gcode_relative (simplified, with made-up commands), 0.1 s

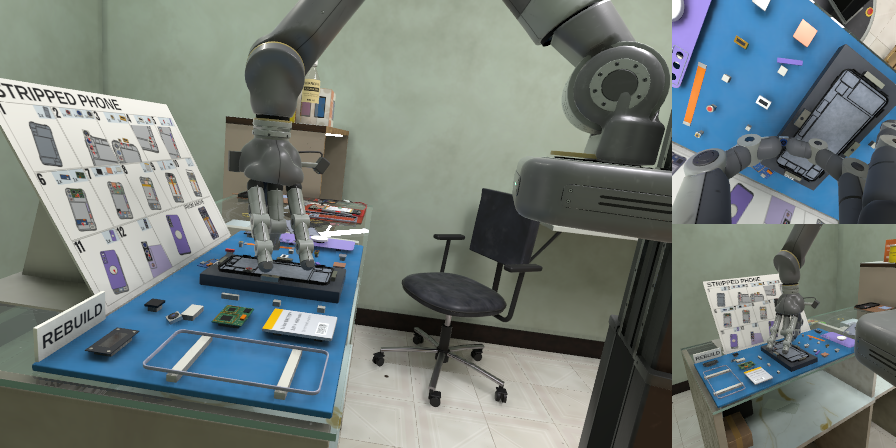R 532 158 49, -1 0 -100, -71 71 0, 5, tips 0 -16 158, 30 122 159, 0 13 160, -30 122 159. Base. Camera 192 749 240, 34 -92 -21, -93 -37 10

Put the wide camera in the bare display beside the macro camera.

G91 G1 X-0.9 Y16.8 Z-1.0 A-0.1 B0.0 C-7.5 S3.6
